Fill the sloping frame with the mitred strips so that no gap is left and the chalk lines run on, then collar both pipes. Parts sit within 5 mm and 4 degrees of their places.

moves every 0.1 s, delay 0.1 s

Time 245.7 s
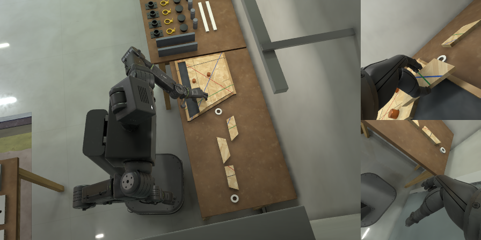C568 R467890301468595500595532501081t513490603i518589604m503590605r489590602l476588586e390816291 L519895442526596504406526480043t512488604i520432605m505432605r491465547l482465543e432815463

L489513505
L495509502
hold
hold
hold
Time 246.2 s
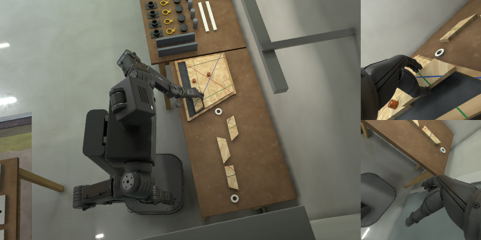C568 R467890301468595500595532501081t513490603i518589604m503590605r489590602l476588586e390816291 L514899445527596505406528482043t512488604i520432605m505432605r491465547l482465543e426816459

hold
hold
L501499498
L502499498
hold
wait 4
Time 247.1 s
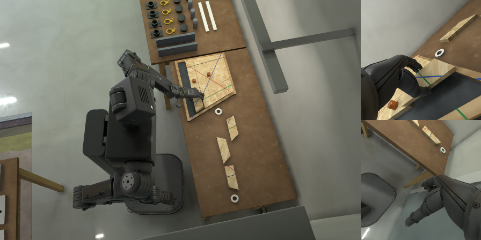C568 R467890301468595500595532501081t513490603i518589604m503590605r489590602l476588586e390816291 L515899444527596505406528481043t512488604i520432605m505432605r491465547l482465543e427816459

hold
L500502500501501500500
L500505500
L500512500e501509493
L501517500e501513489
L504516500e504513490
L507509500e506509495
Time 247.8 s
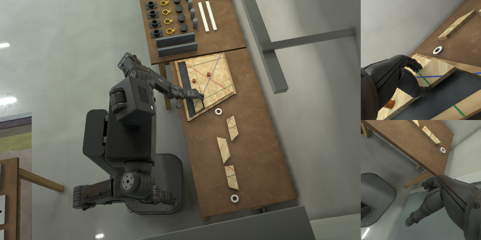C568 R467890301468595500595532501081t513490603i518589604m503590605r489590602l476588586e390816291 L515904445527596505406528483043t512488604i520432605m505432605r491465547l482465543e427819457

L506503500e505504499
Le503501500
hold
hold
hold
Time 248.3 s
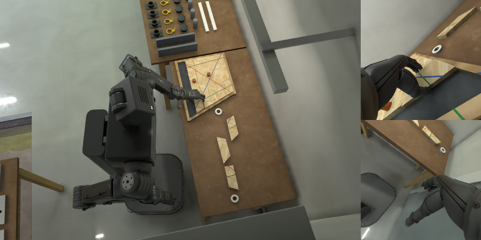C568 R467890301468595500595532501081t513490603i518589604m503590605r489590602l476588586e390816291 L516905445527596505405528482044t512489604i520433605m505433605r491465547l482465543e428821456

Lt501472493i499514498m500514497r500499500
L502500500t500490499i500505500m500505499
Lt500501500i500499500m500499500r500501500
L503500500t500501500i500499500m500499500r500501500
Lt500501500i500498500m500498500
L503500499t500501500i500497500m500497500
L502500499t500505500i500494500m500494500r500500501l500500501
Lt500507500i500493500m500493500r500500503
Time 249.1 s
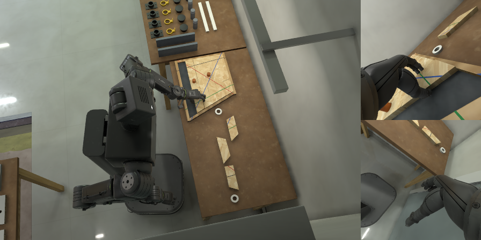C568 R467890301468595500595532501081t513490603i518589604m503590605r489590602l476588586e390816291 L517905445527596505406528482050t512492604i520430605m505430605r491465547l482465543e429821456

Lt500504500i500496500m500496500r500501503l500501503
Li500501500m501500500r500501506l501502505
Li500502500m500501500
L500498500t500504500i500498500m500498500l500500503
L500487500t501505500r500500502l500500501
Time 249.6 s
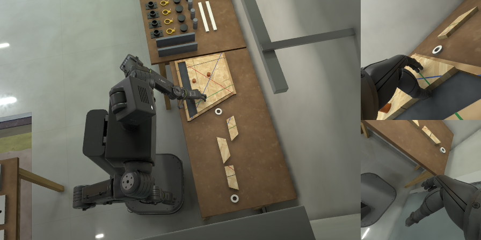C568 R467890301468595500595532501081t513490603i518589604m503590605r489590602l476588586e390816291 L517905445527596505405528483057t512495604i520426605m505425605r492467554l482467548e429821456

L502475498l500500501
L508474492500500501500t500501500l500500501
L516482484500500502500t500499500
L530491473499500505500
L542496463499500507500l501500501
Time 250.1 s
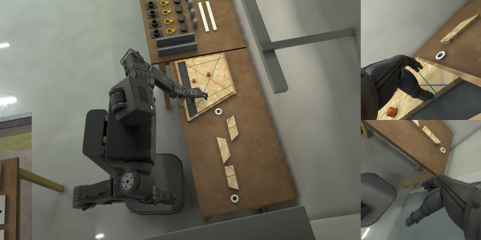C568 R467890301468595499595532501081t513490603i518589604m503590605r489590602l476588586e390816291 L521897442526596505405526482064t513499604i520423605m505423605r492467555l482467549e434817461

L552498455498501509500
L557499450498501509500
L559499447498501510500e561527474
L559498446498501510500e563525467
L558497448499501509500e562521463
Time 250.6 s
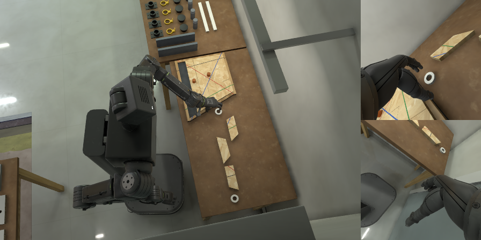C568 R467890301468595499595532501081t513490603i518589604m503590605r489590602l476588586e390816291 L543897422513599503402513482064t513499604i520423605m505423605r492467555l482467550e459829453

L555498451499501508500
L545505459499501507500
L535512468499501506500
L522517480
L512517489499500501500
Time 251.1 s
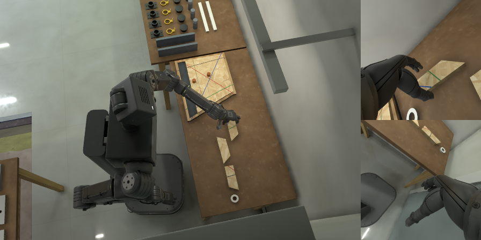C568 R468890301468595500595532501081t513490603i518589604m503590605r489590602l476588586e390816291 L563899405501600501401502484064t513499604i520423605m505423605r492467555l482467550e477834439

L504511495
hold
L499501500
L499500501500500500500
hold
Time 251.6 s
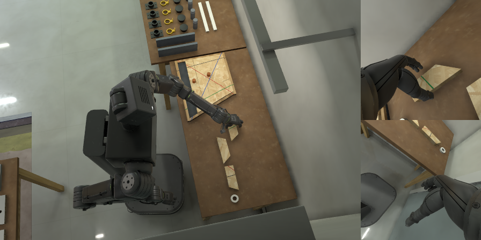C568 R467890301468595500595532501081t513490603i518589604m503590605r489590602l476588586e390816291 L566904402500600500401500484064t513499604i520423605m505423605r492467555l482467550e481835434

hold
hold
hold
L499500500
L498500500
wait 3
L499505500t500497500i500502500m500503500
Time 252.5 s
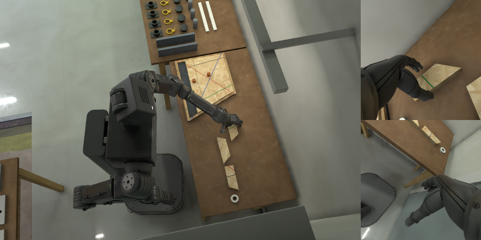C568 R467890301468595500595532501081t513490603i518589604m503590605r489590602l476588586e390816291 L566904402500600500401500484064t513499604i520423605m505423605r492467555l482467550e480835434

L499511499t500495500i500504500m500505500
L499513499i500505500m500505500
L499511498t500495500i500505500m500505500
L499506499t500495500i500505500m500505500
Li500505500m500505500
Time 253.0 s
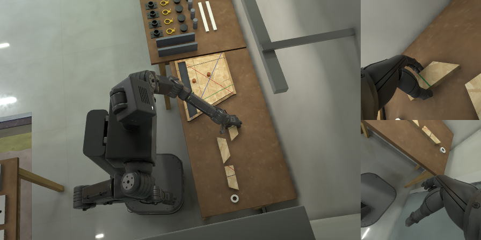C568 R467890301468595500595532501081t513490603i518589604m503590605r489590602l476588586e390816291 L566908402500600500401500484054t513494605i520428605m505428605r492467555l482467550e480836432

Lt499496500i500505500m500505500
L500500500t499500500i500505500m500501500
Lt500493500i500503500m500503500
Lt502478497i499508499m500509498r500499498l500500498
Lt503465491i498514497m500515495r500500497
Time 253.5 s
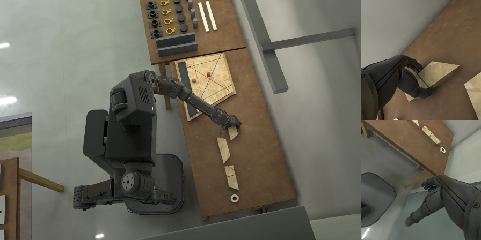C568 R467890301468595500595532501081t513490603i518589604m503590605r489590602l476588586e390816291 L566908402500600500401500484047t512492605i520433606m505432605r492467555l482467550e481836432

Lt503464490i498517497m499517495
Lt503463488i498519496m499519494r500500498l500500498
L499497500500501500500i499520496r500500498
L496484502500506500500r500500498l501500498
L491469505500513501500r500500498l501499498
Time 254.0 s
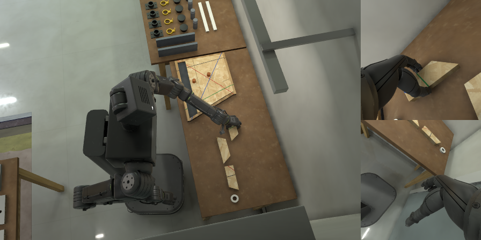C568 R467890301468595500595532501081t513490603i518589604m503590605r489590602l476588586e390816291 L566908402500600500401500484043t513489605i520433605m505433605r492466551l482467547e480836433

L484463509500523501500
L477466513500532502500r500500498l500500498
L472478516500540502500e498458554
L468489518500545503500
L467496520500548503500
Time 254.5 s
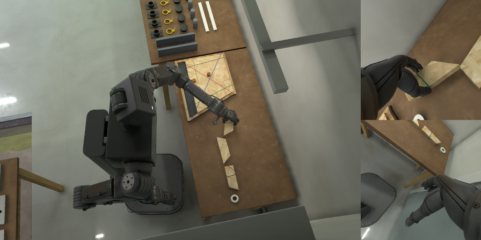C568 R467890301468595500595532501081t513490603i518589604m503590605r489590602l476588586e390816291 L559896406499600501402499519043t513489605i520433605m505433605r492467549l482466544e478826450

L467499521501549503500r500499499l500499499
L467499522501549502500
L468499522501549501500
L467498521501549501500
L467498519501550501500r499499499l500499499
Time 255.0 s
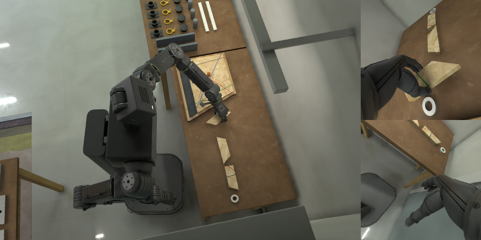C568 R468890301468595500595532501081t513490603i518589604m503590605r489590602l476588586e390816291 L544896415497600505440494580043t513489605i520433605m505433605r492466548l482465543e481808463

L466498518501550501500
L466499519502550501500
L467499519502550500500
L467499520502550500500
L466499520502550500500
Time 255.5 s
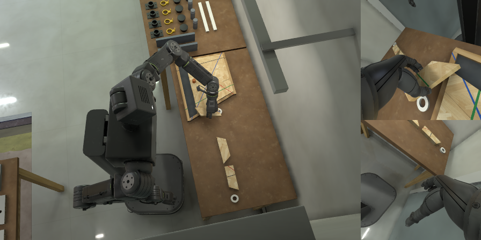C568 R467890301468595500595532501081t513490603i518589604m503590605r489590602l476588586e390816291 L530895423502600508510491599043t513489605i520433605m505433605r491465547l482464543e479807465

L466499520503550500500
L466499520503550499500
L467499519502549499500
L468500518502546499500e497491506
L471500516501542499500e497491506
